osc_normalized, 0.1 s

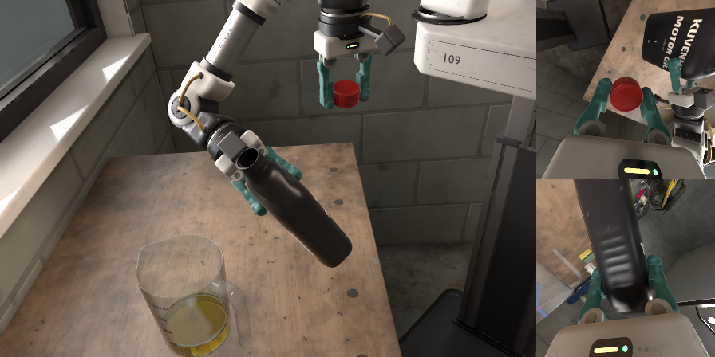R 522 -174 189, -2 91 -41, -84 20 50, 56. L 394 -151 299, 0 0 -100, 89 -45 0, 38. Camera 872 238 579, -52 -64 -56, -73 68 -9

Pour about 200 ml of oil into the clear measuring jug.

[-0.057, 0.001, -0.019, -0.006, -0.068, 0.083, -0.30, 0.000, 0.000, 0.000, 0.000, 0.000, 0.000, 0.21]
